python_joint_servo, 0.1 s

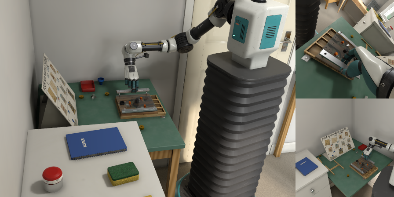R joints 12 40 77 74 -88 -85, 397 -408 76, 1 -2 -100, 23 97 -2, 17, tips 15 30 124, 24 62 125, 6 62 126, -10 41 61, -22 40 55. Torso joints 453. Base. Camera 1178 1113 978, -44 -76 -49, -88 47 6
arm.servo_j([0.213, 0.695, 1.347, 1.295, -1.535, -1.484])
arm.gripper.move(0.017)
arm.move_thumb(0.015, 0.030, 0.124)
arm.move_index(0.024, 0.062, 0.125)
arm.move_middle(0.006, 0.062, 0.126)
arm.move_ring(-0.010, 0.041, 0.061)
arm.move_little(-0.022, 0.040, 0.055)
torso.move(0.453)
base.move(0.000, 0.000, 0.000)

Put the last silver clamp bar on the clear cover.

arm.servo_j([0.214, 0.689, 1.336, 1.289, -1.532, -1.493])
arm.gripper.move(0.002)
arm.move_thumb(0.016, 0.036, 0.123)
arm.move_index(0.023, 0.060, 0.125)
arm.move_middle(0.006, 0.059, 0.125)
arm.move_little(-0.021, 0.040, 0.055)
base.move(0.000, 0.000, -0.001)
